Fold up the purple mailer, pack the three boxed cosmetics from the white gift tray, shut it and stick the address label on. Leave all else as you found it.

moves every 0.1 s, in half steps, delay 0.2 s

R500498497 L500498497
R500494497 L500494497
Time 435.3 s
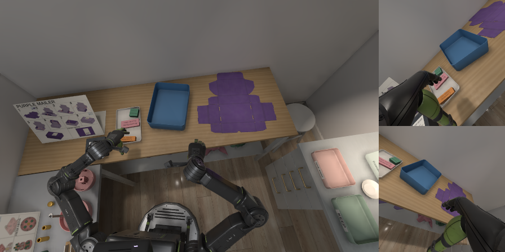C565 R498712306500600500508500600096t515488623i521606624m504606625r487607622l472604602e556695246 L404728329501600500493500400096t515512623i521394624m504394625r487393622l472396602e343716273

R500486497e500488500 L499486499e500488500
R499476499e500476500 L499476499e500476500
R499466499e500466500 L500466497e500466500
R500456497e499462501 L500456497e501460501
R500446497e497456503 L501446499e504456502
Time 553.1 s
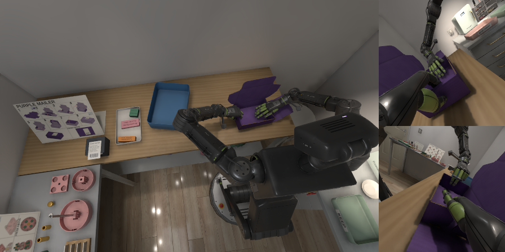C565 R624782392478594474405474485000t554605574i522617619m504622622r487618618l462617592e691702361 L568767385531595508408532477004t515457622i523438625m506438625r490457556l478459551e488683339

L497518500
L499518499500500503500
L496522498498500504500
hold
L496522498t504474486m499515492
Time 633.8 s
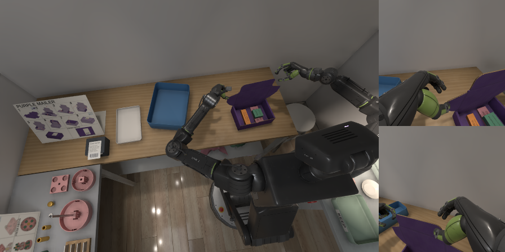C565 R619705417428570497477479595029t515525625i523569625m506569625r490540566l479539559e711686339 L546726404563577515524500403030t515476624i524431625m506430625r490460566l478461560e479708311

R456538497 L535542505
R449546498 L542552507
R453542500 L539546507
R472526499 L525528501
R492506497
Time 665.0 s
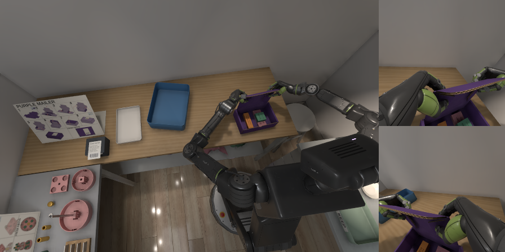C565 R615737408425562478469496595003t515533623i522552623m507550623r490541558l479541553e703693337 L578736402577562513514504401004t515467623i523448624m506449624r490459558l478459552e498722312

R510516449528500507500t499518495m497488494 L507514452530498505500t500481493r500499499
R509520454528500507500t499518494r500501499 L507518455530500505500t500480493m499511495r500498499
R509528456528500507500 L506520456529500508500
R510534458528500507500 L506524459529500508500
R510538461528500507500t502520493i499494497m502488493r499501500 L506530462530500505500i497508497
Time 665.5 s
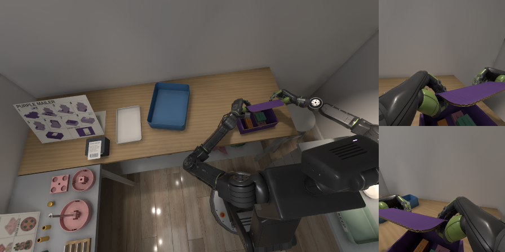C565 R618739397421560493470471591003t514531624i523549624m503549625r490542556l478542551e712703324 L580738391574561528513528405003t514468624i524450624m506449624r490458556l478458551e498733299

R507542463527500505500 L503532465530500505500
R508538473520500504500t501520493i499496498 L502528473521500505500
R505524487510500502500 L499516487510498502500
L496506498t502477492i498504498
L496502501499500501500
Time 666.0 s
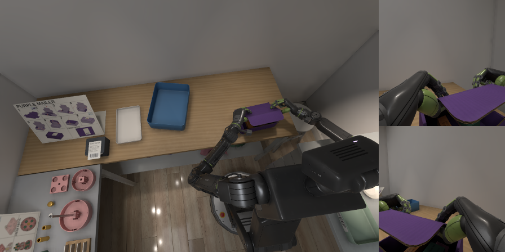C565 R620746388417555508472446580003t514531624i523548623m507550625r490543556l478542551e711723308 L583745381570556544511553416004t512470624i523453624m505449625r490457556l478458551e504744283

hold
hold
R500508500t500510497i499498499m499493496
R501510499t499500500i500499500m500499500
R501510499t500498500i500502500m500502500
R503510497t500496500i500504500m500504500
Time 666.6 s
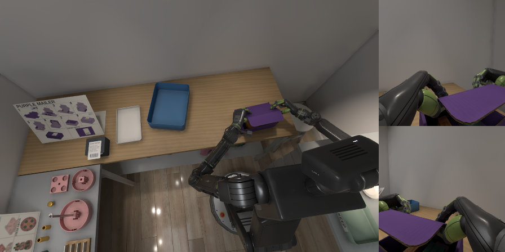C565 R620746388417555509472446579004t514530624i523548624m507550625r490543556l478542551e710724306 L583745381570555545511554417004t512470624i522453624m505449625r490457556l478458551e505745281

R509510497t500491499i501515500m500517500r500499502l500499501
R514510498t501480499i501525500m499527498r500499504l500499504
R517508498t501480499i500528499m499526497l500499503e499510487
R520502498t501483499i499518500m499512499r500499506l501499505e498512486 L496504498
R538494500t501496500i500505501m500500501e505504482
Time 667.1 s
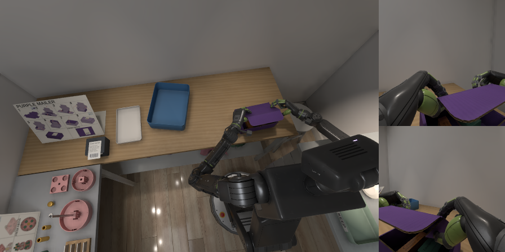C565 R623748388417556508472446580043t514514624i524569625m507574625r490542559l478541554e711725305 L582745382570555545511554417004t512469624i522452624m505449625r490457556l478458551e504745282

R557486502t500504501i500498501r500499505l501499504e513494479
R568482502t500509501i500497501r500500502e514494476
R562480502500500497500t500509501r500500502
R530470497502504482500l500500501 Lm500513493
R496456490503508465500
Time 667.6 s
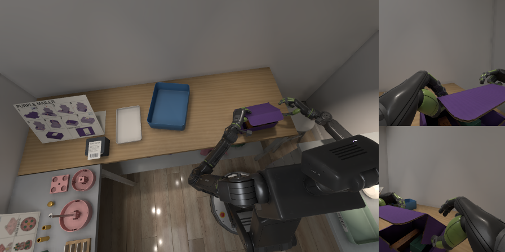C565 R637746388418556508472447580053t515510624i524579625m507579625r490541565l479539559e713726299 L582745382570555545511554417004t512469624i522452624m505449625r490457556l478458551e504745282

R482450487503508459500e554376529
R483458488501508466500e534392531 Lm497511494
R488468490502506476500
R490472490504504480500
R488476490501502480500 Lm501514492
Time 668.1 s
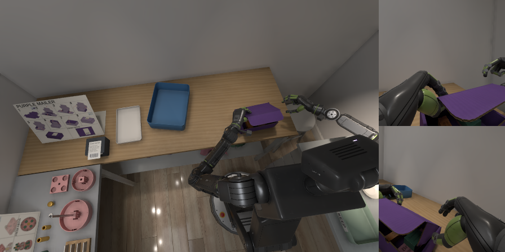C565 R637737386438577514463455581049t515515625i523579626m507579625r490541566l478539560e724702304 L582745382570555545511554417004t512469624i522452624m505449625r490457556l478458551e504745282

R488476492501504480500 Li500505498m502513493
R489476494501506480500
R481474488501506475500
R464464482501510460500
R450458478502514452500
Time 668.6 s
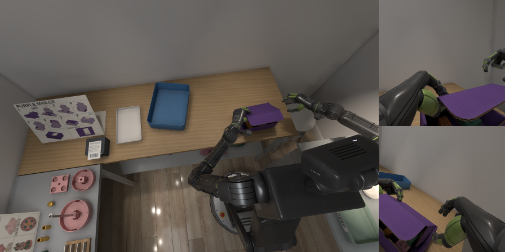C565 R636732385454587517458462582049t515515625i523579626m507579625r490541566l478539560e725695306 L582745382570556545511554416003t513469624i524452624m508449625r490457556l478458551e504745282

R430472475500512456500
R412492470498510469500
R403510470496508481500
R403520470496506490500
R406526470496506496500
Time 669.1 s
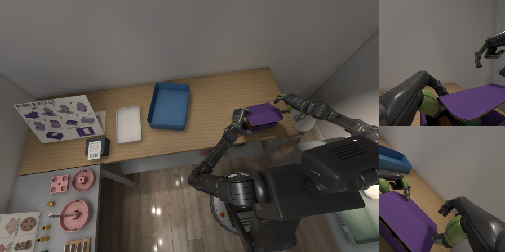C565 R620726379488597521457476587049t515515625i523579626m507579625r490541566l478539560e709706326 L582745382570556545511554416003t513469624i524452624m508449625r490457556l478458551e504745282

R413528471497506497500
R447534478499506499500
R485544487504506502500 Lt502478492i498504498m496513493
R503550497513512505500
R505550506517516506500 Lt502481494i499502499m496511494
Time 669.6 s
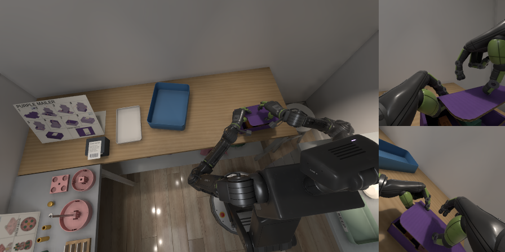C565 R600735373492598519462479590049t515515625i523579626m507579625r490541566l478539560e686718339 L582745382570556545511554416003t513469624i524452624m509449625r490457556l478458551e504745282

R502546517520514506500t499501500 Lt503479493i499503499m496512493
R499540525520510506500 Lt504477492m498513493
R498526518513506505500
Lm497513493
R501506501
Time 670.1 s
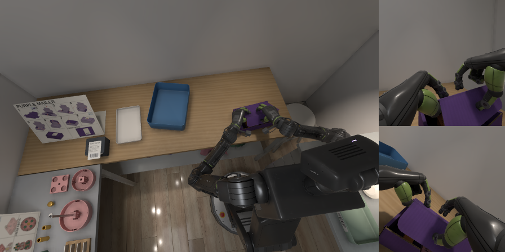C565 R600745377489593535473464589048t514515624i523579626m507579625r490541566l478539560e686726332 L582746382570556545511554416004t512469624i523452624m508449625r490457556l478458551e504745282

Rt502501500
Rt502500500i500495500m500495500
R501512504499500499500 Lt507477492
R501516507496500498500i500495500m500495500
R500520508494498497500t501502501i500499500m499500500
R500520508496498498500t502507500i500498499m500499499r500500498l500500499
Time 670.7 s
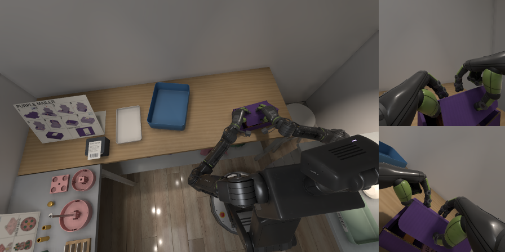C565 R600746378490593534474464590043t514516624i523574626m507574625r490541566l478539560e686727332 L582746382570555545510554417004t511470624i523453624m506449625r490457556l478458551e504745281

R501518507503500500500r500500497l500500498
R503516506511500503500m500498500l501500497
R501516504515500505500r500500498
R501516504515500505500i500498500e512508483 Lt508476491
R501514504517500503500l500501499 Li500502499m499512494
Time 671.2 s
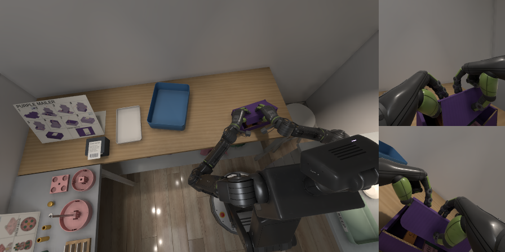C565 R600748379489593536473462589041t513517624i524573625m507574624r490541564l478539558e686728331 L582746382570555545510554417004t511470624i523453624m506449624r490457556l478458551e504745281

R501514504515500505500
R501514504
R501512504503500500500
hold
hold
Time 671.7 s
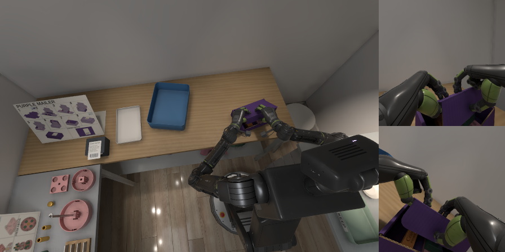C565 R599748380485587547475450583039t513519623i524573625m506574625r490541563l479540556e688730327 L582746382570555545510555417005t511471624i523453624m505449624r490457556l478458551e504745281

L500494492499492499500t504487497i500501500m500506498
L496498490500484500500t500499500i500499500m500501500e535526467
L495500488500480500500t500502500i500498500m500498500e544530462
R503506500t504503500i499498500m500497499r500500499 L492502488501480501500t500504500i501496500m500496500e547526462
L486502488501486501500t502508499i501488500m500484500r500501502l500501501
L485504487499494501500t504515499i502478501m500482500r500504504l501503503
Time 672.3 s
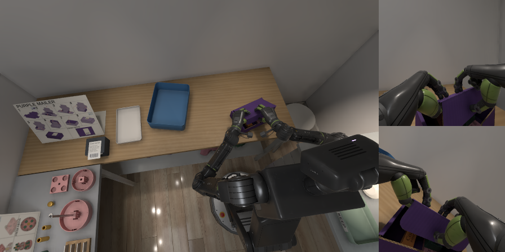C565 R599749381485587548474450583040t513518624i524573625m506575625r490541563l479540556e688730327 L581747381566554552518556419007t511473625i523452624m506449624r490457556l478458551e511750275

L485506487t505514499i501480502m500483501r500501505l500501504
L481506485t506511499i499486501r500501503l501501503
L467500476r500499505l501501505
L450492467t504502500i499497500m501498500
L440488463t500495501l500500504
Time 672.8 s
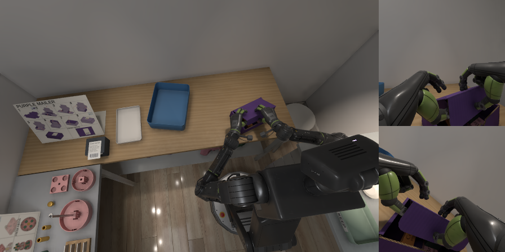C565 R600750381485587547474450583041t514517624i523572625m507574625r490541562l479540556e688730327 L577749378562555556522556420046t514489623i525429625m506428625r490459560l478460555e512751269

L435486468t498490501r500500502
L418476491
Rt503508500i500497500m500496500 L407468515r500501501
L437476518
Lr500501501
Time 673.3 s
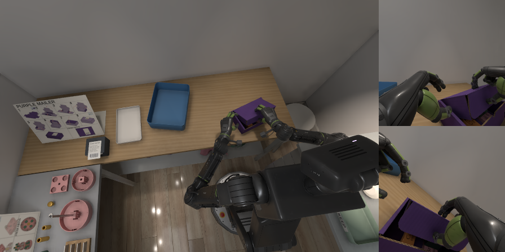C565 R600750381485587548474450583041t514517624i523572625m507574625r490541562l479540556e688730327 L559745371562555556522556420042t516483624i524426625m507426625r490459565l478461560e497743260

hold
L503498497
R501502499501502501500t501507499m499496499
R504514493511502506500
R508528488521500511500
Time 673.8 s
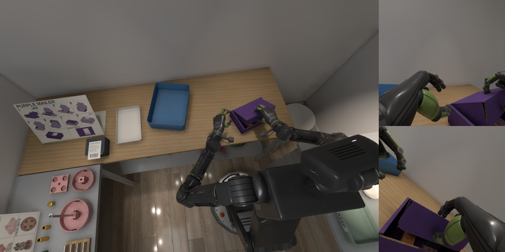C565 R600750381485587548474450583040t515518625i524572625m507573625r490541562l479540556e688730327 L551742374562555556522556420041t515481624i524426625m507426625r490460566l478461560e490738262

R509534486525500512500
R510534488522500512500l500500499
R506520492512500508500
R503508497r500501499
hold
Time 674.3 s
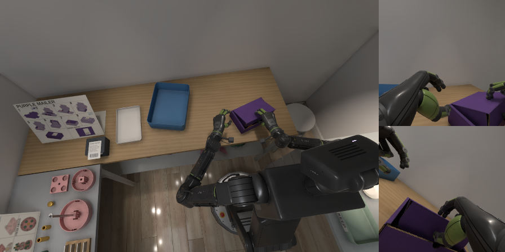C565 R600756379479576561479435573039t514518624i524572625m506574625r490541562l479540556e692735318 L551742374562555556522556420041t515481624i524426625m507426625r490460566l478461560e490738262

hold
R503496494490500493500t501505499i500498499m500497499
R505494490479498487500t500502500i500499500m500499500e500482527
R506498486475498488500t500499500i500501500m500501500
R509506481476500489500t500497500i500503500m500502500
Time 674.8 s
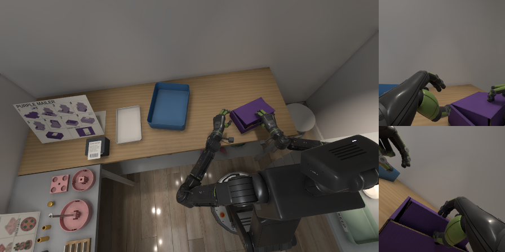C565 R601757378478576562479435573040t514518624i524572625m506574625r490541561l478540555e692735317 L551742374562555556522556420041t515481624i524426625m507426625r490460566l478461560e490738262

R509516478479500492500t500494500i500504500m500504500
R508524479482500495500t500494500i500508500m500506499r500500502l500500502
R508530485482500495500i499508500m500505499r500499503
R506528492482500495500r500498503
R503522497483500494500i500502500r500499503l500500502
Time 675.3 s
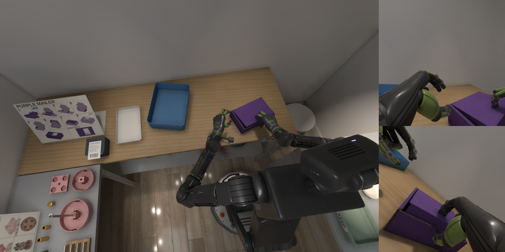C565 R603760373486589543473455585052t514513624i524579626m507581626r490541561l478540555e692732321 L551742374562555556522556420041t515481624i524426625m507426625r490460566l478461560e490738262

R501516499483500494500t501500500i500498500m499499500
R501508499m499498500
Ri500497500m499497501
Rm500496501
Ri501496500l501499501
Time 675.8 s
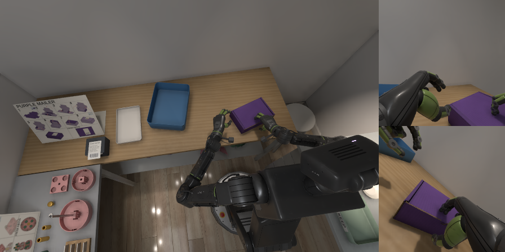C565 R603765372490595531471468590058t515512624i523585626m506585624r490540566l478540558e691732323 L551742374562555556522556420041t515481624i524426625m507426625r490460566l478461560e490738262

R503504497t500506500i500494500m500494501 L500492500500502503500t500496500i500505500m500505500
R502480496t500512500i500488500m500488501 L489460494495510521500
R500450497499502499500i500488500m500488500e498482521 L478428485490518542500t500496500i500505500m500505500
R496416498513506502500t500508500i500494500m500488500e488486525 L468416480488522552500t500496500i500505500m500505500e395334552
R487402501528512504500t500502500i500495500m500494500e471502522 L464416479487522553500i500505500m500505500e427352536
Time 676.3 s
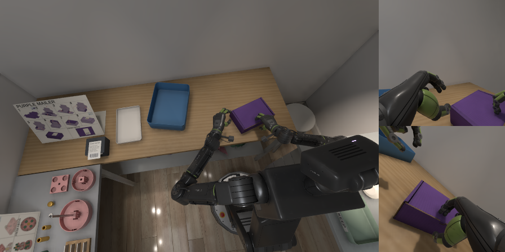C565 R604762371491595530471468590041t515520624i524575626m506577626r490540566l479539559e691732323 L549737373558563552512556418033t515478624i524430625m507430625r490460566l478461560e485732265

R461422517538518506500t500502500m500496500e434522523 L467416476485522552500t500496500i500505500m500505500e457388524
R432450536544520506500t500504499i500495499m500498499e404532524 L470414476487522550500t500496500i500505500m500505500e478416523
R415476547544520506500t500501500i500499500m500499500e390532520 L471416478487524550500t499496500i500505500m500505500e489440532
R408488551542520504500e386524516 L474422481488522549500t499496500i500505500m500505500
R406492552541518506500e385514512 L486450485493514531500t500496500i500505500m500505500
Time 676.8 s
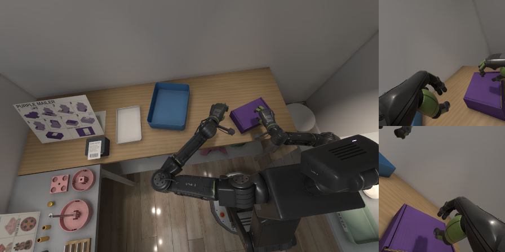C565 R593743378493581558485442580027t515526624i524567625m506568625r490540566l479539559e678734330 L539715367529590534471542414020t516473624i524438625m507438625r490460566l478461560e467698274

R406492552541518506500e384504510 L499480493497506511500t500496500i500505500m500505500
R410494551541518506500e382496506 Lt500496500i500506500m500505500
R416494548539516504500e385480506 Lt500496500i500506500m500505500
R447494531525510504500e423478506 Lt500496500i500505500m500505500
Lt500495500
